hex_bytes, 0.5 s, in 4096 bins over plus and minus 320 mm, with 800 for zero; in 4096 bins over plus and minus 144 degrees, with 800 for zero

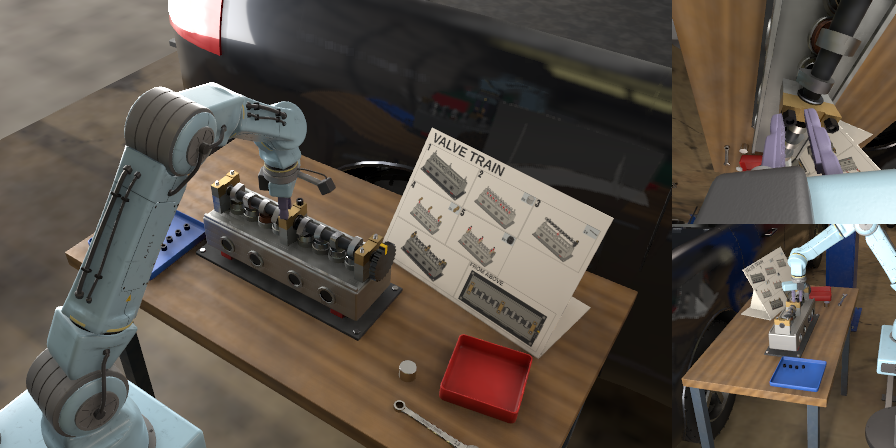R -104 838 1041, 1 100 0, 13 0 99, 21. Base. Camera 1030, 0 64 77, 100 0 0

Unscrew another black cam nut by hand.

82C7FA808803800A3DB51800800800
